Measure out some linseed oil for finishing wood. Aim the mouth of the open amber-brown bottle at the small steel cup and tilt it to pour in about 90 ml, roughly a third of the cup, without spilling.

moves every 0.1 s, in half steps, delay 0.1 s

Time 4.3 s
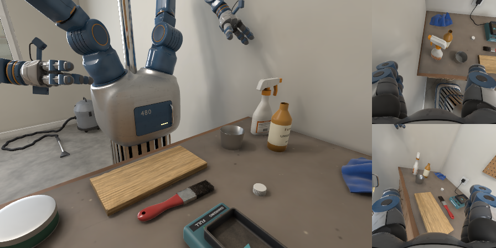C523 R429526381599510512514471405115t500428616i515570617m485570617e376448401 L554501476544573448429493430115t500572616i515429617m485429617e477428548

hold
R504500501500500502500t500505500i500495500m500495500
R509502502499498506500t500504502i500497501m500497501
R519506504499498513500t500512505i500490504m500490504
R532508505498496519500t500502499i500498499m500498499
R542512507498496527500t500507502i500494502m500494502
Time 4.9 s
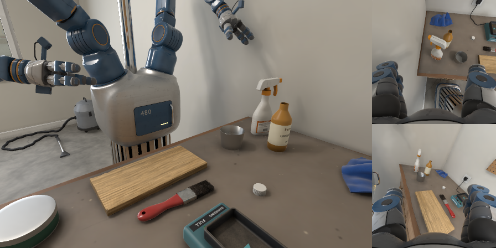C523 R432527381598517513517471406108t500435619i515565619m485565619e378446402 L554502475544573448429493429115t500572616i515429617m485429617e477428548

R551514507499494533500t500514502i500488502m500488502
R555516508499494535500t500496497i500503498m500503498
R557518510498494537500t500499499i500500499m500500499
R562518511498494537500t500505500i500496500m500496500
R564518511497496535500t500494498i500505498m500505498
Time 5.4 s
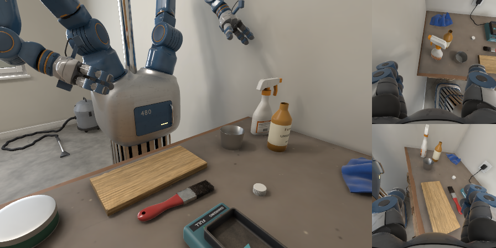C523 R447531384587546518531478408101t500438618i515561619m485561619e386438407 L554502476544573448430493429115t500572616i515429617m485429617e477428548

R566518510497496535500
R568520512498494537500t500492497
R576522512498496537500
R585526512498496537500
R591528515499498535500
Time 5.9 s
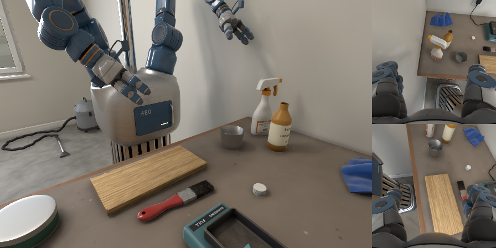C523 R467537387566573520541488410109t500434616i515565618m485565618e397435407 L554502476544573448430493429115t500572616i515429617m485429617e477428548

R598530516501500531500
R600530517501500524500
R600530517502500518500
R600530517504502509500
R600532517507504503500
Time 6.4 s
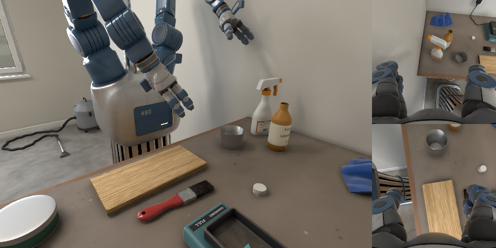C523 R494546391547586522544500410110t500433616i515565617m485565617e423438403 L554502476544573448430493429115t500572616i515429617m485429617e477428548

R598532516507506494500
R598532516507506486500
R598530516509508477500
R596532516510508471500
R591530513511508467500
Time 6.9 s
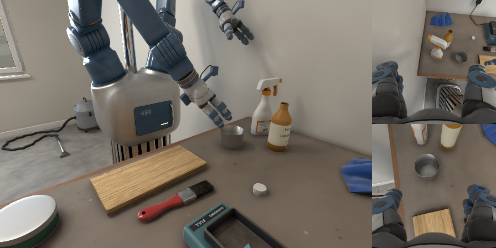C523 R521555396556578526539502408110t500433616i515565617m485565617e440452397 L554502476544573448429493429115t500572616i515429617m485429617e477428548

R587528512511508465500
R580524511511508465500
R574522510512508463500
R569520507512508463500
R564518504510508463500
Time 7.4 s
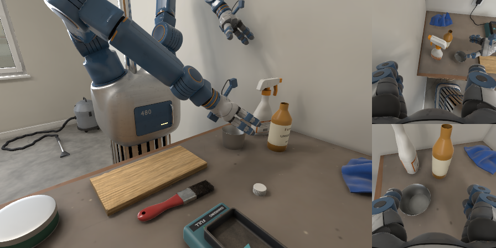C523 R544563400579554529534502406110t500433616i515565617m485565617e439484380 L554502476544573448429492430115t500572616i515429617m485429617e477428548

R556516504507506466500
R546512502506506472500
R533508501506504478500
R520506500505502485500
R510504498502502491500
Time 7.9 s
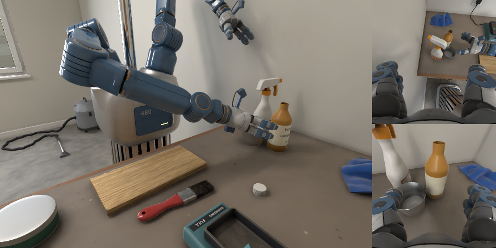C523 R557567402590532529531500405110t500433616i515565617m485565617e437517379 L554502476544573448429493430115t500572616i515429617m485429617e477428548

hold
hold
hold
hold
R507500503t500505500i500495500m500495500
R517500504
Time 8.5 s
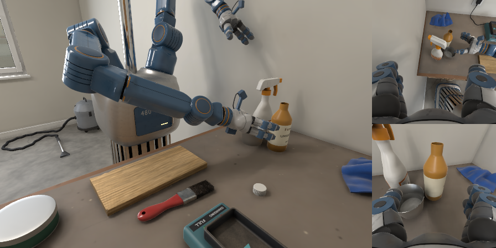C523 R558567402591529528530500405110t500433616i515565617m485565617e437521380 L554502475544573448429493429115t500572616i515429617m485429617e477428548

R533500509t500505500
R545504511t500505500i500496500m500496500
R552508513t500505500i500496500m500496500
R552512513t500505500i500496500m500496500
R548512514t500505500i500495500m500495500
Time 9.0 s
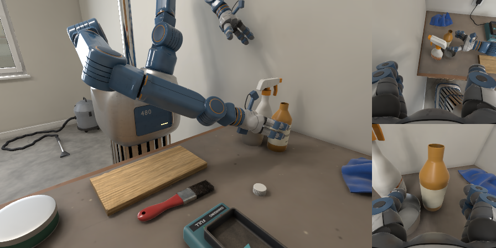C523 R569569405591529529530500405095t500441616i515558618m485558618e447521384 L554502475544573448429493429115t500572616i515429617m485429617e477428548

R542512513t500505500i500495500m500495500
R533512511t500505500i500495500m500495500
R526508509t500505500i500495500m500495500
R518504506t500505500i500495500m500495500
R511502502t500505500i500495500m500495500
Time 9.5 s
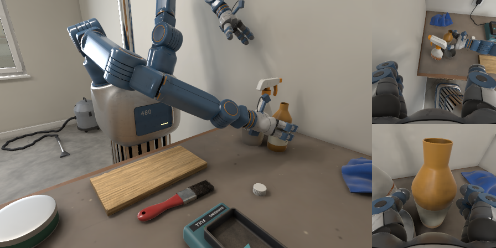C523 R578572408591529529530500405082t500448616i515552617m485552617e458522392 L554502475544573448429493429115t500572616i515429617m485429617e477428548

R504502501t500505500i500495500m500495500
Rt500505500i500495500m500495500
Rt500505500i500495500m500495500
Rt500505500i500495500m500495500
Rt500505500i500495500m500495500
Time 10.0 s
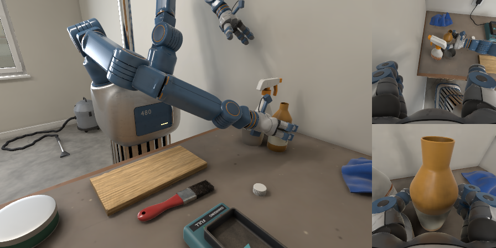C523 R579572408591529529530500405069t500454616i515546617m485546617e460523393 L554502475544573448429493430115t500572616i515429617m485429617e477428548

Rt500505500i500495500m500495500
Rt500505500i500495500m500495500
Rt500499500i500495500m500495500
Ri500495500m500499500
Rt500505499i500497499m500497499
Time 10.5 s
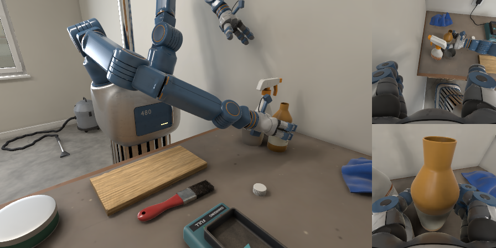C523 R579572408591529528530500405060t500458616i515540618m485540618e460523393 L554502475544573448429493430115t500572616i515429617m485429617e477428548

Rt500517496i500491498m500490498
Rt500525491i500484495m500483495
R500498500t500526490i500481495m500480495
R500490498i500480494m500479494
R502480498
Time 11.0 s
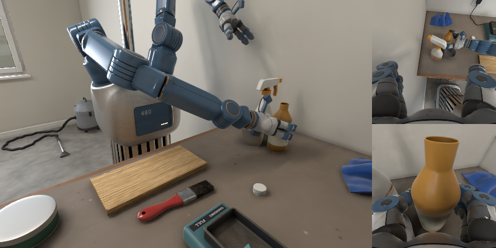C523 R579572408591530528530500405055t500462615i515539617m484540617e460523393 L554502476544573448429493430115t500572616i515429617m485429617e477428548

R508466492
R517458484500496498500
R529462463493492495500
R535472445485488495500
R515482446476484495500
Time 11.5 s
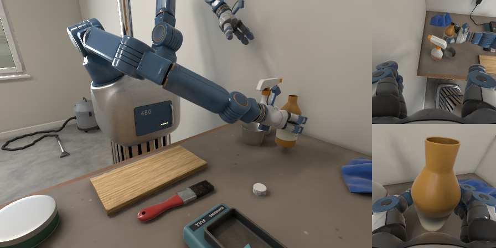C523 R584564401591529531534496406055t500462615i515539617m484540617e464516395 L554502476544573448429493429115t500572616i515429617m485429617e477428548

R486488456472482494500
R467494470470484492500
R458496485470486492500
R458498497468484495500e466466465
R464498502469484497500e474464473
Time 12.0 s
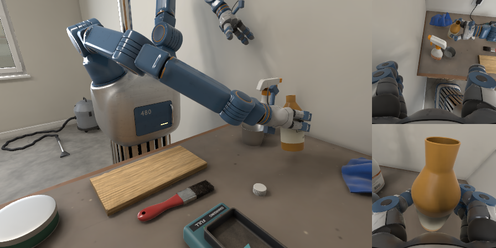C523 R579562393587532536546469417055t500462615i515539617m484540617e465513396 L554502475544573448429493430115t500572616i515429617m485429617e477428548

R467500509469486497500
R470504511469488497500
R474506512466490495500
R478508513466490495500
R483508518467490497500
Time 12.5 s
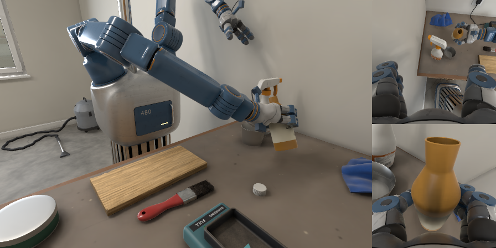C523 R571563395584540535553444436055t500462615i515539617m484540617e458506389 L554502475544573448429493430115t500572616i515429617m485429617e477427548

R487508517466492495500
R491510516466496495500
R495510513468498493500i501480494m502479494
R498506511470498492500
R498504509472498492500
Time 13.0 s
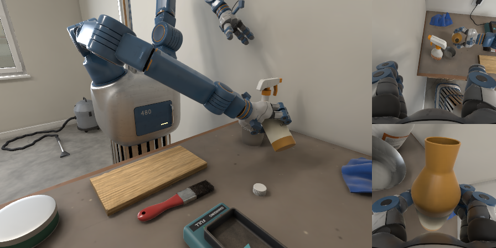C523 R568566399585545526552425459055t500462615i515539617m484540617e454505386 L554502475544573448429493430115t500572616i515429617m485429617e477427548

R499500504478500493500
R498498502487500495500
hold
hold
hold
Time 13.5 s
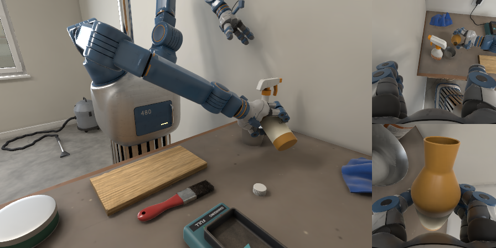C523 R568567400587545520549418471055t500461615i515538617m485540617e451508384 L554502475544573448429493430115t500572616i515429617m485429617e477427548

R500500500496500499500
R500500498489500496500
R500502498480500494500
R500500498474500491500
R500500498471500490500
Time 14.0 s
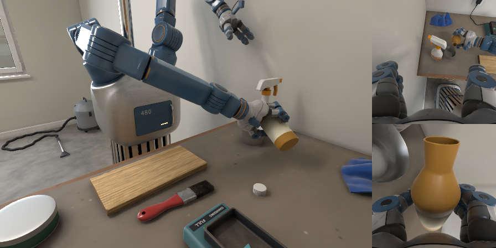C523 R568567399588544516547415477055t500461615i515538617m485540617e451510384 L554502475544573448429493429115t500572616i515429617m485429617e477427548

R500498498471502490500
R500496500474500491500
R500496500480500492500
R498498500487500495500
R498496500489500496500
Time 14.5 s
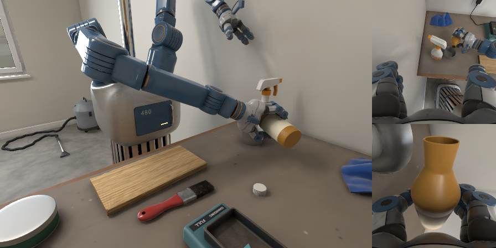C523 R568567399592539506539408500055t500461615i515538617m485540617e448516384 L554502475544573448429493430115t500572616i515429617m485429617e477427548

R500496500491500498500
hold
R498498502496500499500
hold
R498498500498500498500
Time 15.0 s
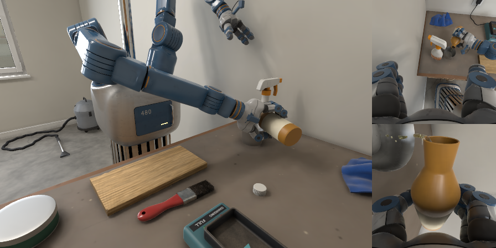C523 R568567399593538503538407505055t500461615i515538617m485540617e448517384 L554502475544573448429493429115t500572616i515429617m485429617e477427548

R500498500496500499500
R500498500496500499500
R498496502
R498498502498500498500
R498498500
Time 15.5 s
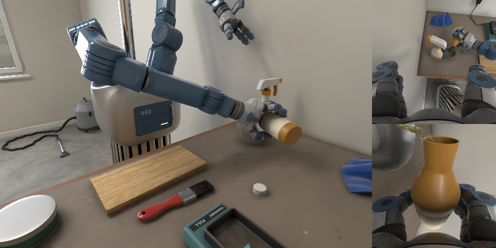C523 R568566399593537502537407508055t500461615i516538617m485540617e448517384 L554502475544573448429493429115t500572616i515429617m485429617e477427548

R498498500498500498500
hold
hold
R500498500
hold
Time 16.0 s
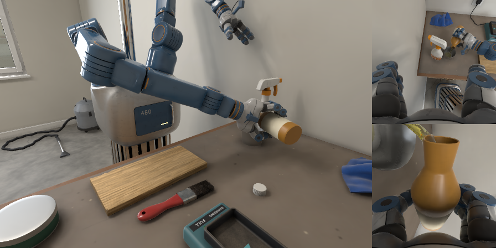C523 R568566399593536502536407509055t500461615i516538617m485540617e447518384 L554502475544573448429493430115t500572616i515429617m485429617e477427548

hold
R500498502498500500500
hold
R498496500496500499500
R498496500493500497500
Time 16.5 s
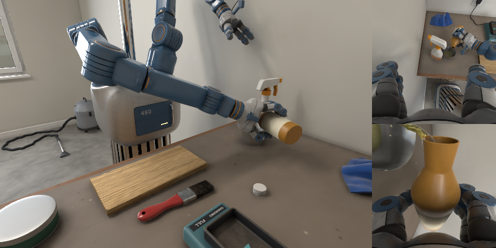C523 R568566399593536502536407510055t500461615i516538617m485540617e448518384 L554502475544573448429493429115t500572616i515429617m485429617e477427548

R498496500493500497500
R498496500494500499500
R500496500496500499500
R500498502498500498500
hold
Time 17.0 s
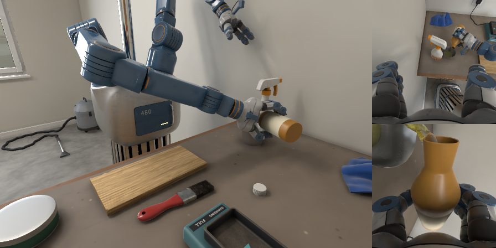C523 R568566399594535500535407514055t500461615i516538617m485540617e447518384 L554502475544573448429493429115t500572616i515429617m485429617e477427548

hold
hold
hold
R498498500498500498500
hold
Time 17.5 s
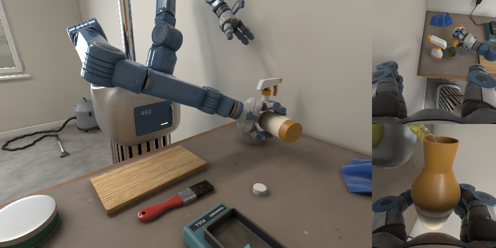C523 R568566399594535500534407515055t500461615i516538617m485540617e447518384 L554502475544573448429493430115t500572616i515429617m485429617e477427548

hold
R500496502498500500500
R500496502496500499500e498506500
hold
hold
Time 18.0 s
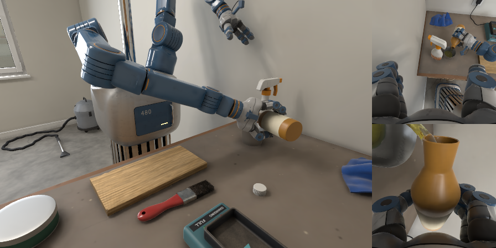C523 R568565399594534499534407517055t500461615i516538617m485540617e447519384 L554502475544573448429493429115t500572616i515429617m485429617e477427548

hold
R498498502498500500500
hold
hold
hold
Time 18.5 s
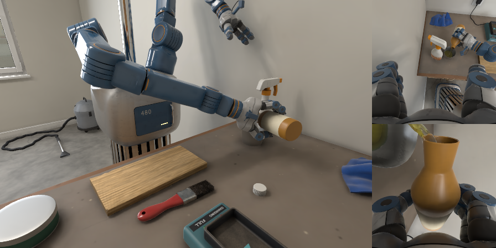C523 R568565400594534498534408518055t500461615i516538617m485540617e447519384 L554502475544573448429493429115t500572616i515429617m485429617e477427548

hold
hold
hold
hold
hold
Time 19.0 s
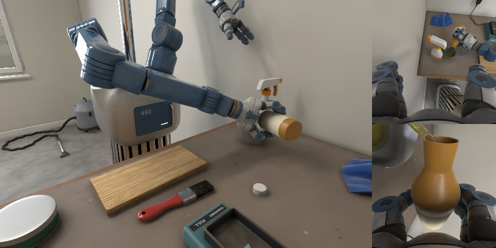C523 R568565400594534498534408518055t500461615i516538617m485540617e447519384 L554502475544573448429493429115t500572616i515429617m485429617e477427548

hold
hold
hold
R500500500502500500500
R500500498509500502500
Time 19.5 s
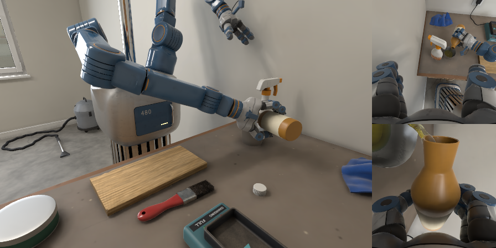C523 R568565400594534499534408518055t500461615i516538617m485540617e447519384 L554502475544573448429493430115t500572616i515429617m485429617e477427548

R500502498515500505500
R500504498524500509500
R500506500533500511500
R500504500535500511500
R498502500535500511500
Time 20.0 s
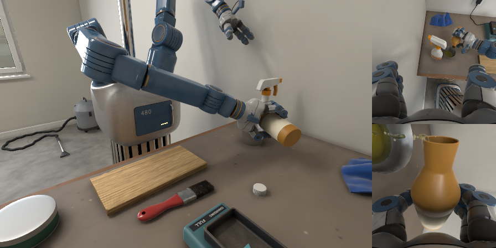C523 R568567399591540507540408497055t500461615i516538617m485540617e448516384 L554502475544573448429493429115t500572616i515429617m485429617e477427548

R498498502533500511500
R498496502534500513500
R498494502536500513500
R500494498535502511500
R501494496535502511500
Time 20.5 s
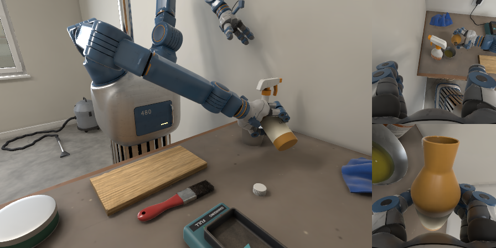C523 R568566400587545521550419468055t500461615i516538617m485540617e452508384 L554502476544573448429493429115t500572616i515429617m485429617e477427548

R502490489535500511500
R503488487535502509500
R507488484534506507500
R511488483536508504500
R515488484535508503500
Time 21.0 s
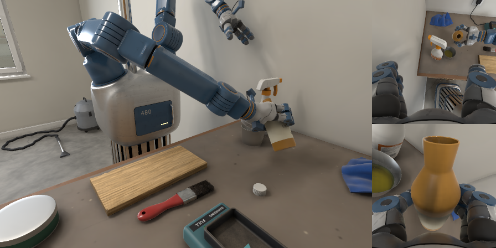C523 R569564397584544532555437445055t500462615i516538617m485540617e456503387 L554502476544573448429493429115t500572616i515429617m485429617e477427548

R522490487533510503500
R528492488534512505500
R533494491534514505500
R536496494533514503500
R539498502531516503500
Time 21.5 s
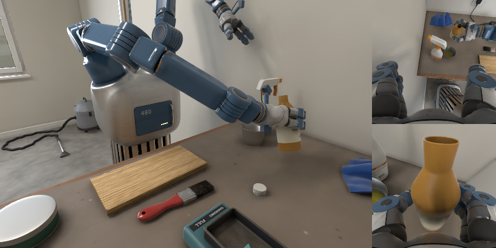C523 R577562393586535537549464420055t500462615i516538617m485540617e463508393 L554502475544573448429493429115t500572616i515429617m485429617e477427548

R541500509532518505500
R538502522532518505500
R528504537530518506500
R502508549526518507500
R475516553520516506500
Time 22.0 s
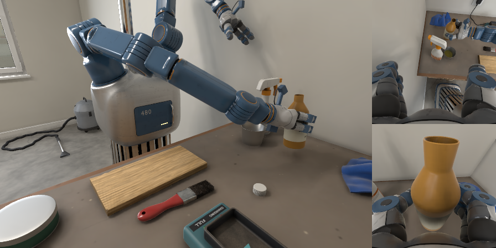C523 R586563399590530532536493407055t500462615i516538617m485540617e470515401 L554502476544573448429493429115t500572616i515429617m485429617e477427548

R466520542509510502500
R471526529502504500500
R483530518500502500500
R492528510
R497518505
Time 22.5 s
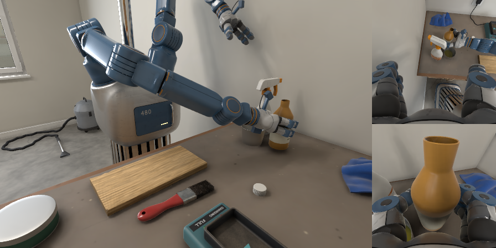C523 R580570407591529528529499404055t500462615i516538617m485540617e460520393 L554502475544573448429493430115t500572616i515429617m485429617e477427548

R498512500
hold
hold
Rt500519494i500485496m500484496
Rt500507498i500494499m500494499
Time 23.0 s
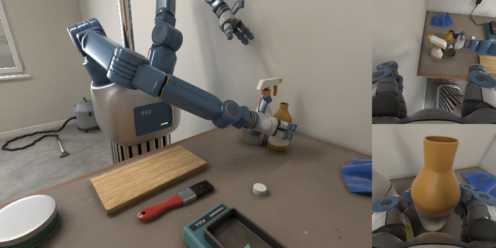C523 R579572408591529528529499404055t500462615i516538617m485540617e460522393 L554502476544573448429493429115t500572616i515429617m485429617e477427548

R498502500502500500500t500499500i499500500m500501500
Rt500499500i500501500
R500500500t500499500i500501500m500501500
Rt500498500i500502500m500502500
Rt500494500i500505500m500506500
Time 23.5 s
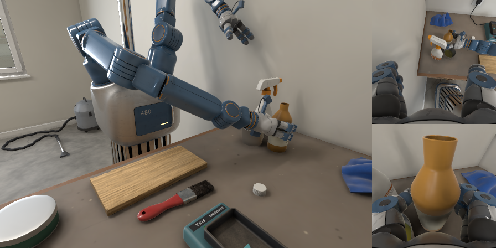C523 R579572408591529528529500404060t500459615i516540617m485542617e460522394 L554502476544573448429493430115t500572616i515429617m485429617e477427548

Rt500487500i499512500m500512500
Rt500483500i499516500m500516500
Rt500482500i499518500m500518500
Rt500486501i500516500
Rt500489500m499510500
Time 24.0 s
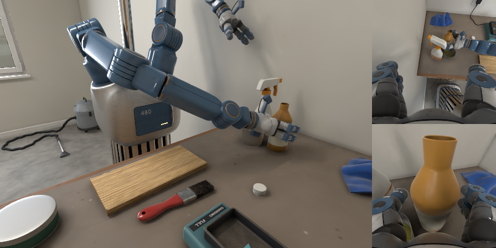C523 R579572408591529528529500404089t500444616i515554618m485556618e460522394 L554502475544573448429493430115t500572616i515429617m485429617e477427548

Rt500494500
hold
hold
Ri500501500
hold
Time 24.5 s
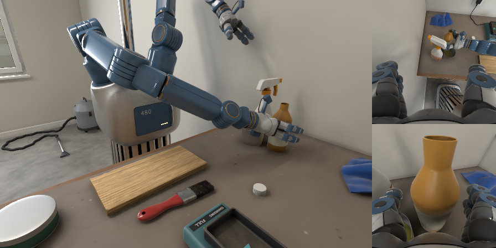C523 R579572408591529528529500404110t500433616i515565618m484566618e460522394 L554502475544573448429493430115t500572616i515429617m485429617e477427548

hold
R498498498
R491496498
R485494497
R474490493
